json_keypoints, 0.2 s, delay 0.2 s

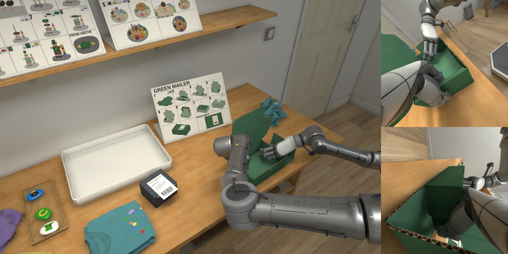R 641 -118 853, 78 0 -62, 1 100 1, 37, tips 14 23 134, 25 76 135, 6 76 135, -12 76 131. L 641 97 857, 1 7 -100, 9 99 7, 4, tips 17 -40 133, 24 -60 133, 7 -61 133, -11 -61 130. Base. Camera 174 795 1780, 59 -52 -62, -67 -74 -2
{"right": {"points": [546.8, -118.1, 928.0, 640.3, -147.0, 852.9, 641.1, -89.8, 853.7], "thumb": [14.0, 22.8, 133.8], "index": [24.7, 76.5, 135.2], "middle": [6.1, 75.9, 134.9], "ring": [-11.5, 76.3, 131.1]}, "left": {"points": [639.9, 88.1, 976.9, 642.3, 108.5, 858.1, 640.1, 84.8, 856.4], "thumb": [17.0, -40.2, 132.9], "index": [24.3, -59.8, 133.4], "middle": [6.5, -60.6, 132.5], "ring": [-11.3, -61.4, 129.7]}, "base": [0.0, 0.0, 0.000]}

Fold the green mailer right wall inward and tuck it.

{"right": {"points": [555.7, -120.3, 961.2, 627.2, -151.0, 865.6, 630.7, -95.1, 866.8], "thumb": [14.1, 24.5, 133.7], "index": [24.6, 76.6, 135.1], "middle": [6.1, 75.6, 134.9], "ring": [-11.5, 76.6, 131.1]}, "left": {"points": [640.4, 88.0, 968.3, 642.1, 106.9, 849.3, 640.3, 86.4, 847.8], "thumb": [19.9, -67.0, 120.9], "index": [22.8, -48.3, 128.9], "middle": [6.2, -57.0, 131.0], "ring": [-11.3, -60.3, 129.2]}, "base": [0.0, 0.1, 0.000]}
